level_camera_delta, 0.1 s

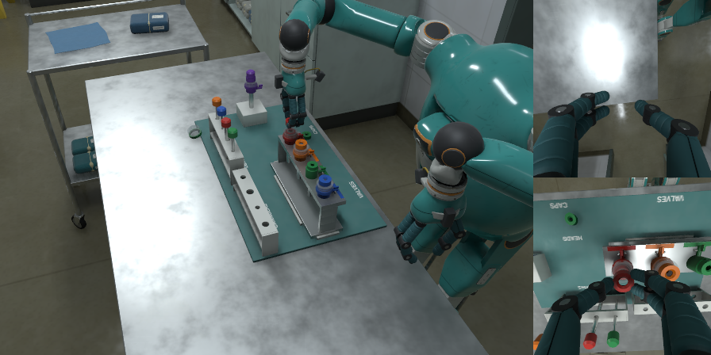R 64 757 1113, -1 100 -1, 33 0 -94, 21, tips 0 -20 145, 12 19 146, -12 19 146. L 284 694 602, -1 100 -1, 99 1 14, 34, tips 0 26 145, 12 -25 147, -12 -25 146. Base. Camera 945, 0 65 76, 100 0 0

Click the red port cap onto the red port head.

R500511501500500499485t500510496i500491497m500491497 L500500500500500500499i500500500m500500500 B500500500
